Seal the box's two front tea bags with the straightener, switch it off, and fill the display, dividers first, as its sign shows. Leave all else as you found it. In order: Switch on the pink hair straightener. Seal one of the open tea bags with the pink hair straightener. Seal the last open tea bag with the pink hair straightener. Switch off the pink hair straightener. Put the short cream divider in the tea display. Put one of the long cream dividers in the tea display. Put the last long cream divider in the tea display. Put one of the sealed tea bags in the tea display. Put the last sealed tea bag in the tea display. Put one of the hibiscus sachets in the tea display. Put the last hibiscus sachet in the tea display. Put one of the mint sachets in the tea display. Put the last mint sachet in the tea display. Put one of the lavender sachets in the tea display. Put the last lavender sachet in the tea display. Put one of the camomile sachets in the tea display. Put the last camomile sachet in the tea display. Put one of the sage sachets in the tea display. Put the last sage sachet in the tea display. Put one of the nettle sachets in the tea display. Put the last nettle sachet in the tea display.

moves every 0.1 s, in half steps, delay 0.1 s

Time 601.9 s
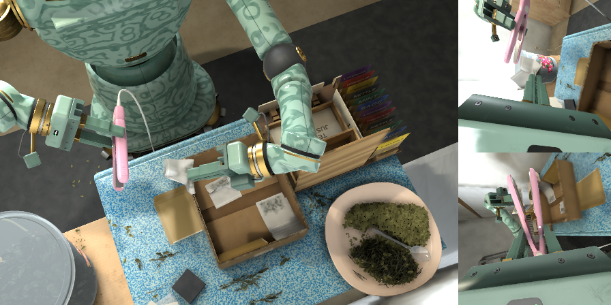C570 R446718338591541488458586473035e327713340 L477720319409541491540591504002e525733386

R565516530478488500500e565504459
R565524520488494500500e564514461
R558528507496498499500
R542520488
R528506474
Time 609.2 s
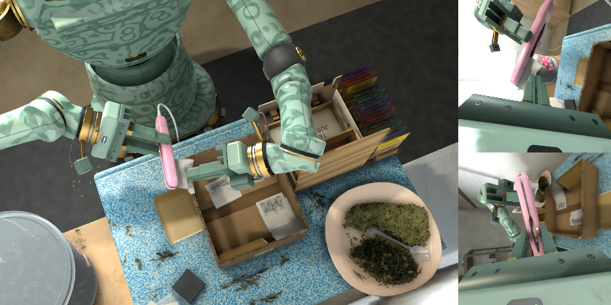C570 R465720333591539488460583461026e345715330 L477720319409541491540591504002e525733386

R502502498500500500508
hold
hold
R485496497
R450480493502500500500
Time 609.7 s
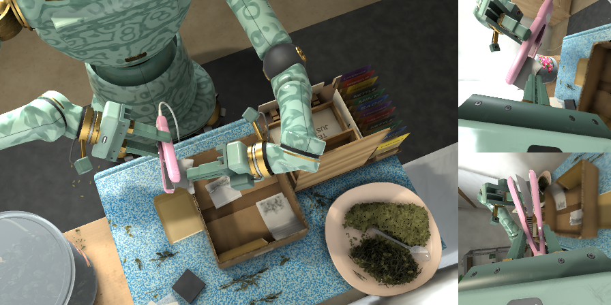C570 R465720334591539488459583461035e344714331 L477720319409541491540591504002e525733386

R423472491508504500500
R417484490520510500500
R422500489529514501500
R428510487533516502500
R435512488533514502500
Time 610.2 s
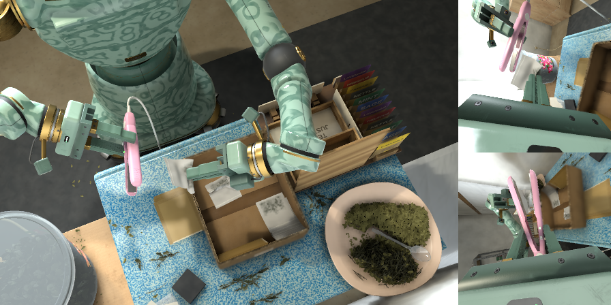C570 R445716331590541487457587477036e324711342 L477720319409540491540591504002e525733386

R446510492527512501500
R460508494520510500500
R481504496
R495504497
hold
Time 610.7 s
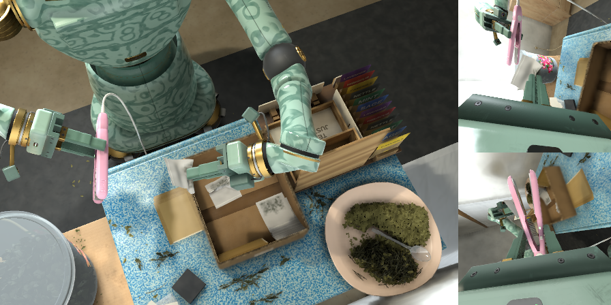C570 R434717330589544487456590497035e317711348 L477720319409541491540591504002e525733386

hold
hold
hold
hold
hold
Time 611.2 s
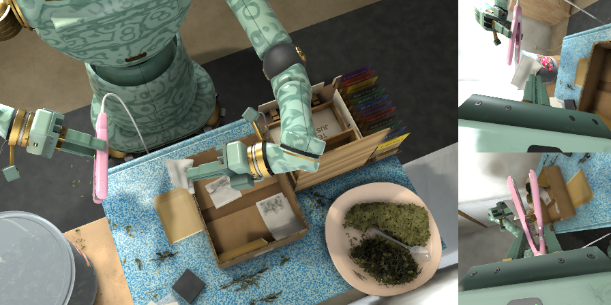C570 R434717330589544487455589497035e317711348 L477720319409541491540591504002e525733386

hold
hold
hold
hold
hold
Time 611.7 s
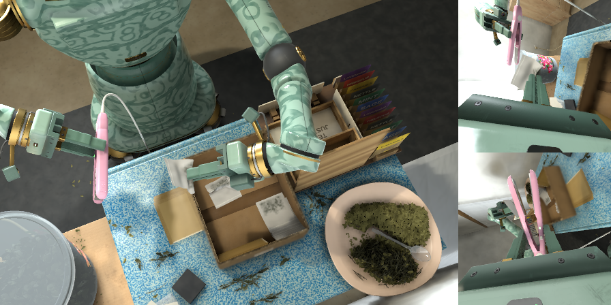C570 R434717330589544487455589497035e317711348 L477720319409541491540591504002e525733386

hold
hold
hold
hold
hold
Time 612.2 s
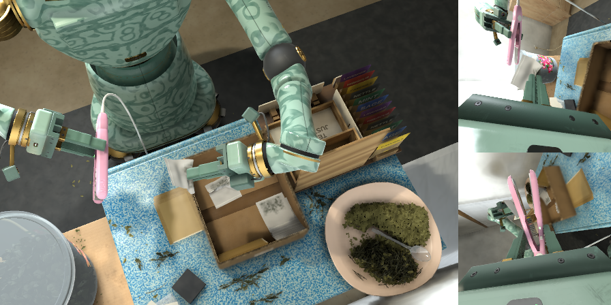C570 R434717330589544487455589497035e317711348 L477720319409541491540591504002e525733386

hold
hold
hold
hold
hold
R500534492494490520500e510490490
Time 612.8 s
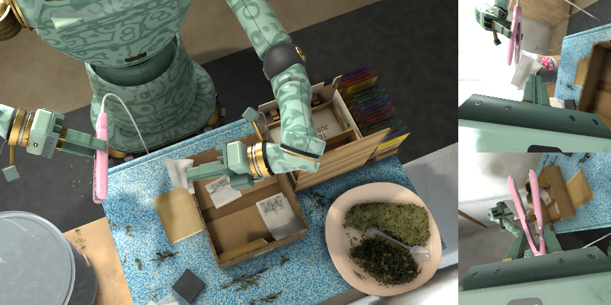C570 R434717330589544487455589497035e317711348 L477720319409541491540591504002e525733386

R501566485486480541500e527486472
R500580482481476549500
R499578482481476549500 L504506497502498498500
R499578482481476550500 L510516500512482489500
R499576482481476550500 L521526504525462481500
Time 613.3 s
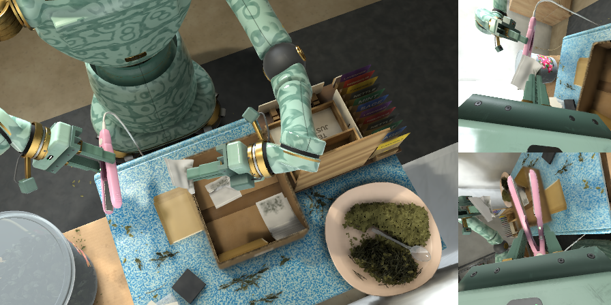C570 R434732327572569493432570478036e325709341 L477720319409541491541591504002e525733386

R499576482481476549500 L530532508530452478500
R496574480481476549500 L531532510530452478500
R496576478481476550500 L529534511530452478500
R496580478483478548500 L531536510532452475500
R496590480484480542500 L533534512532452475500
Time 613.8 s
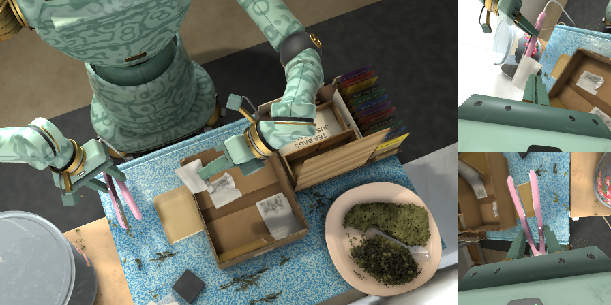C570 R433754322532594491417523449036e346705330 L484728322430565469547574549002e538733397

R497598484486484533500 L531532514532452475500
R500602490492490520500 L531534514532450475500
R501600496 L534532516530450476500
R500582498 L532532516530452478500
R500558498500502500510 L532532518532452477500
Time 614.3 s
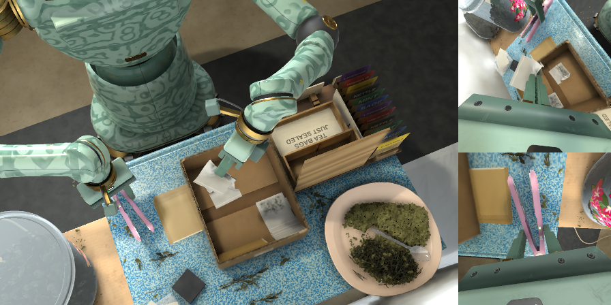C570 R433777319513598485420501439036e355710327 L492735326459584465532549581002e543725400

R502532498 L532532520532450475500
R502508500500502500500 L533532522532450475500
R502478498502514500500 L533536522532450475500
R501456494504532499510 L533542522532450475500
R500462490506546501500 L531552524532450477500
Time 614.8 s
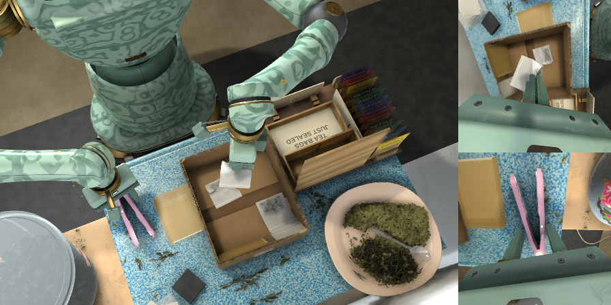C570 R433781319512598485416502446055e356712327 L501744332496598483494517598002e544710397

R500480490509554502500 L530566527530452478500
R502492489511558502500 L523586526523464483500
R502496489508560500500 L516602521514478489500e500542500
R502496489508560500500 L509610517507490495500e504564509
R500498490509560502500 L505608513
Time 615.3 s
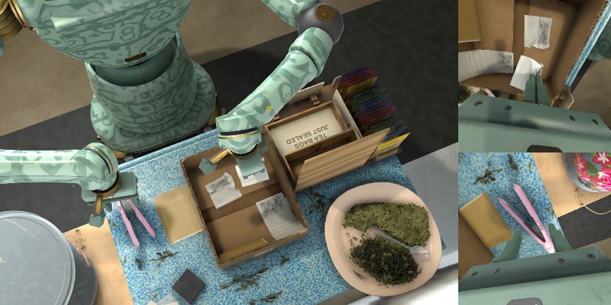C570 R433776317505599488401503489056e359711326 L507762339512599504464501593002e542712395

R500496490509560502500 L503584507
R500498492509560502500 L503558506500500500528
R502498491508558500500 L500530502
R502500489508558500500 L500506498
R502498489508558500500 L495462495
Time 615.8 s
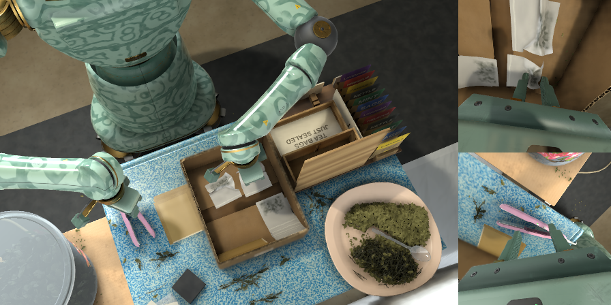C570 R433774315498600496412501548056e363713326 L508781342514599506463500593030e542724397

R502498489508560500500 L489424496
R502498491509560502500 L484406503
R504498491509554502500 L480406512
R503500493504534501500 L479408518
R501502496502512500500 L478410523
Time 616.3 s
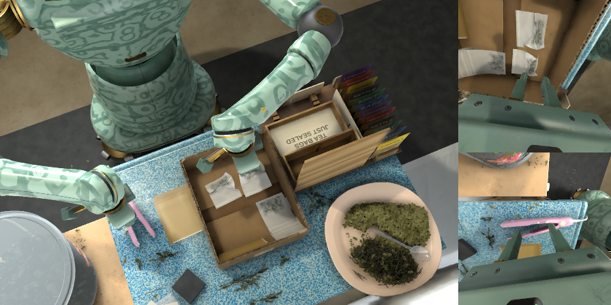C570 R433773313497600504448495585056e365715326 L504759343513599505463500593030e542707395

L476408525
L478416525
L487448515
hold
L500502498
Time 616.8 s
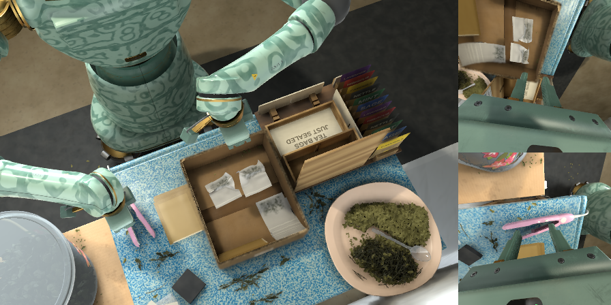C570 R433773313497600505450494586056e365715326 L499740349514599505463501593030e542693397

hold
hold
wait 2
L500502498
hold
hold
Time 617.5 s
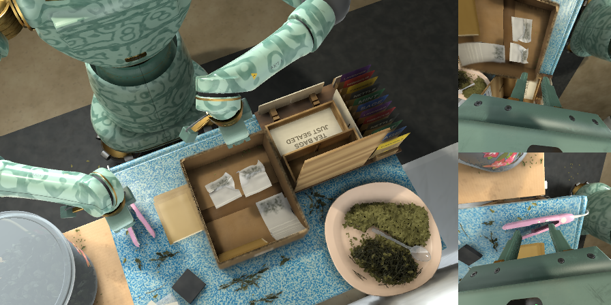C570 R433773313497600505450494586056e365715326 L498740349513599505463500593030e542693396

hold
R497532496500508500500
R493558493500514500500
R493560493500512500500
R497544496
R500530500
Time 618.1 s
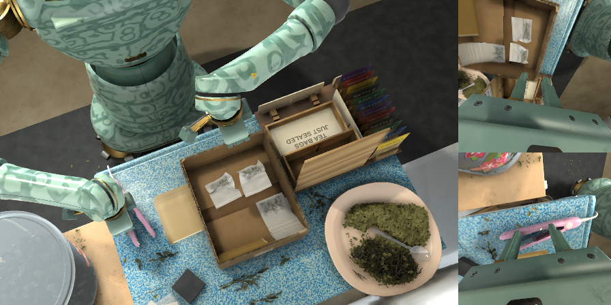C570 R432781312498600504456495590055e364720326 L498740349513599505463500593030e542693396

hold
hold
hold
hold
R498528500504500501517
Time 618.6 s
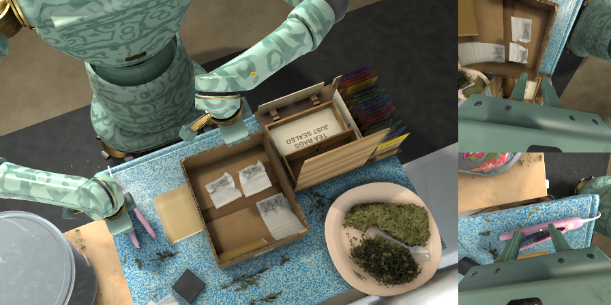C570 R432781312498600503456497590055e364720326 L498740349513599505463500593030e542693396

hold
hold
R498528500
R498520500
R496484503
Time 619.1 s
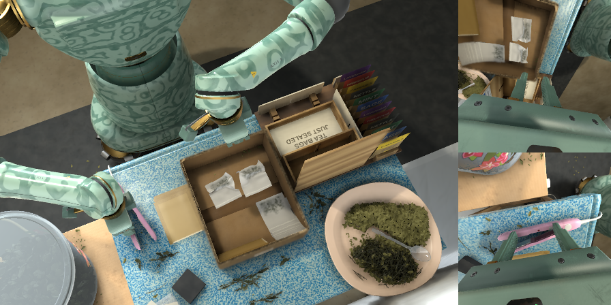C570 R432781312500600502456498590072e363721326 L498740349513599505463500593030e542693396

R495438507507498505500
R494400513
R492396522
R492418520e486456501
R494442513
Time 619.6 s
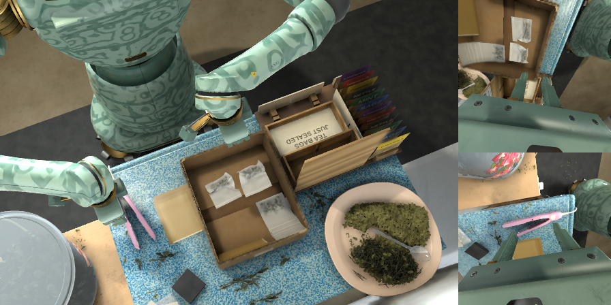C570 R430762315498600504456496590072e361710326 L498739349513599505463500593030e542693396

R497470507
hold
hold
hold
hold
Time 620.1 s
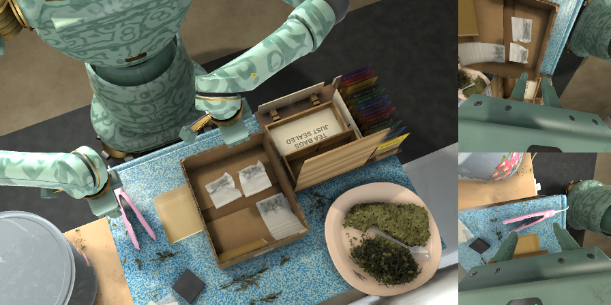C570 R430756317498600505456495590072e360706326 L498740349513599505463500593030e542693396

hold
B501498504
B503491515
B507482531
B510473546
B513467557
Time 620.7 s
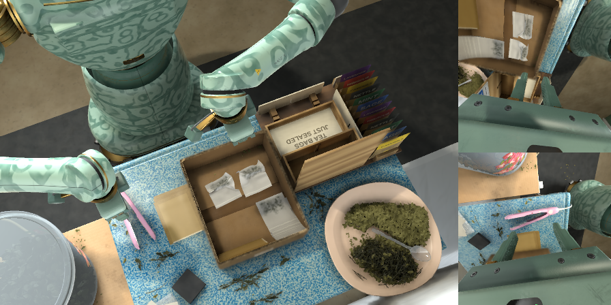C570 R436756313497600505449495586072e366706317 L502740351513599506456500590030e541693402

B516462566
B518460570
B517459571
B515462566
B513467558
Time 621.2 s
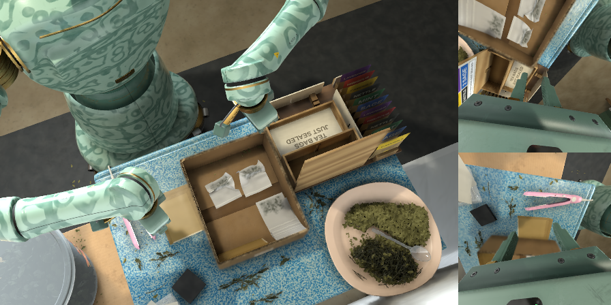C570 R455756306496600504431495572072e383706296 L510740358511599509437500577030e538692416

B511474546
B507482531
B503491515
hold
hold
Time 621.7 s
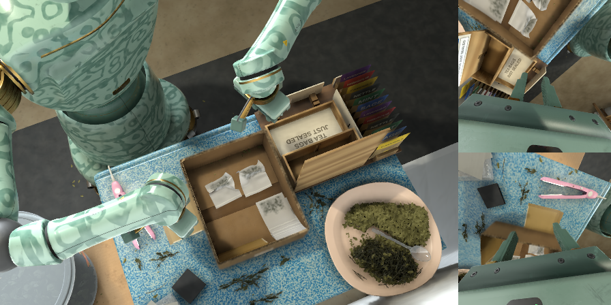C570 R465756305496600503422494563072e398706284 L514740362510599510428500569030e533692425

hold
hold
hold
hold
R457482510 L526506528490496502482
R414464519 L553510553483492505500
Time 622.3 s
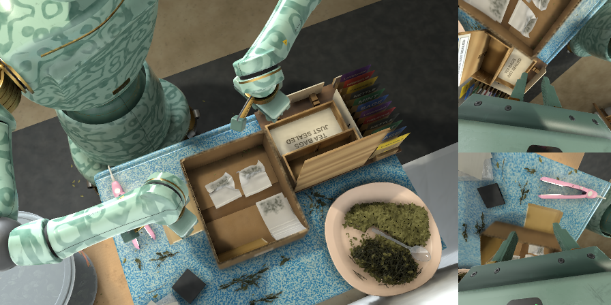C570 R462755305496600504422494563072e395706283 L516740364509599508427501568013e534694428

R397452524 L566510569479492506500
R396454522 L566512567478492504500
R396456520 L565514563479492506500
R394456523 L565512563479490506500
R395454525 L566510565481490506500
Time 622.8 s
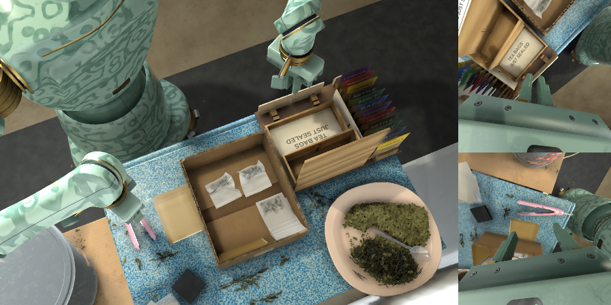C570 R435742311497600503422496563072e371700282 L534743381504599489422510561012e537705458

R403458523 L563510563480492504500
R438476514 L555510554482492503500
L545508542486494503500
R496502501 L530506527492496502500
L515504513496498501500
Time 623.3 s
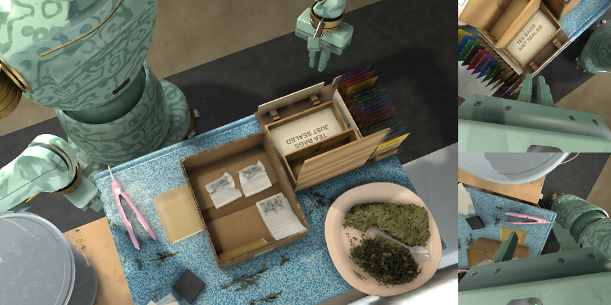C570 R422736314496600504422495563072e359699284 L547745394501597475418515555012e532709477

L503502506
L500502502
hold
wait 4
R496500503 L496500503
hold
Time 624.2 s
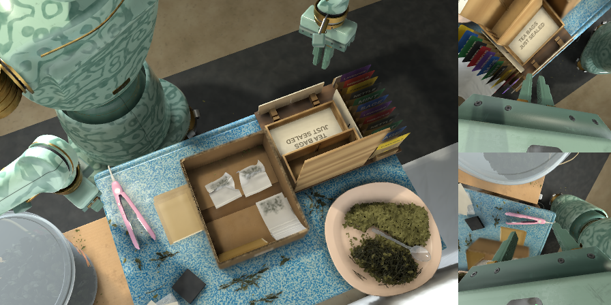C570 R422736314496600504422494563072e359698284 L548745395501597475417515554012e532709478

hold
hold
L524516518496522499500
L547532534492542500500
L557540542490552500500
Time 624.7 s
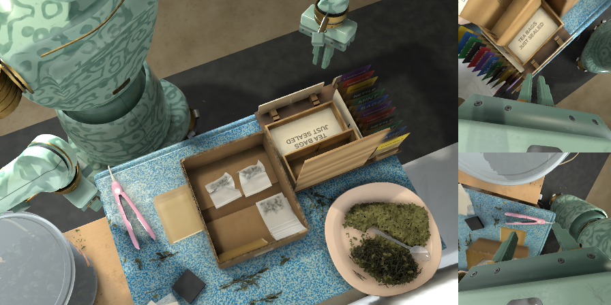C570 R422736314496600504422495563072e359698284 L549746396500597474421516559012e531709479

L557540540491552498500
L556540538491552498500
L556544534491550498500
L545550512498534498500
L530550488502518500500
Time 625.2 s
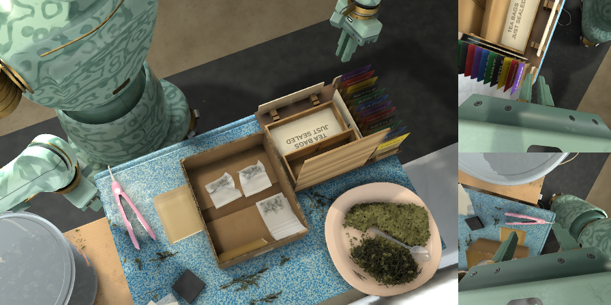C570 R422736314496600504422495563072e359698284 L566758407486594469459522588012e530715481

L513534483504506499500
hold
hold
L498500502500500500500
hold
